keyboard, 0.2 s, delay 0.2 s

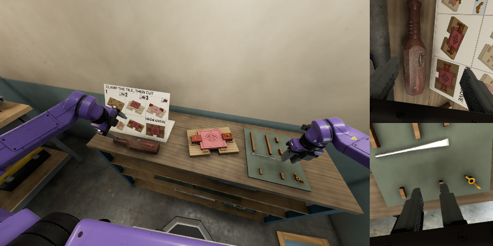R 478 529 265, -1 100 1, 97 1 -25, 28. L -319 445 390, 4 92 39, 33 -38 87, 94. Base. Camera 649, 0 73 68, 100 0 0

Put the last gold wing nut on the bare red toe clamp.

R> d26 f10 s21 q12
